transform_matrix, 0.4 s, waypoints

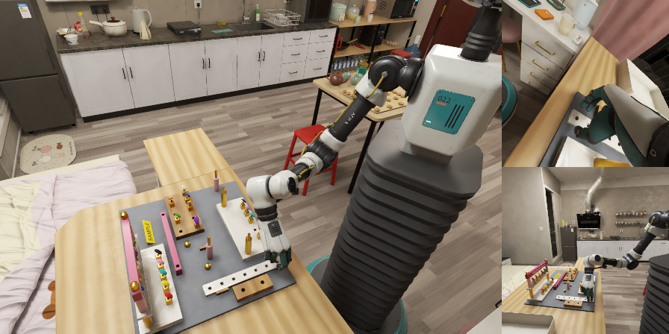R 454 -254 47, -1 0 -100, 51 86 0, 38, tips 15 20 125, 24 73 126, 6 74 126, -10 40 66, -21 39 60. Base. Camera 949 -52 801, -66 -42 -62, -57 82 5
matrix: -0.858 0.514 -0.006 0.454 0.514 0.858 0.003 -0.254 0.007 0.000 -1.000 0.047; gripper: 0.038; thumb: 0.015 0.020 0.125; index: 0.024 0.073 0.126; middle: 0.006 0.074 0.126; ring: -0.010 0.040 0.066; little: -0.021 0.039 0.060
base: 0.000 0.000 0.000

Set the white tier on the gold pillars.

matrix: -0.858 0.514 -0.005 0.455 0.514 0.858 0.003 -0.255 0.006 0.000 -1.000 0.023; thumb: 0.015 0.021 0.124; index: 0.024 0.072 0.125; little: -0.021 0.039 0.059
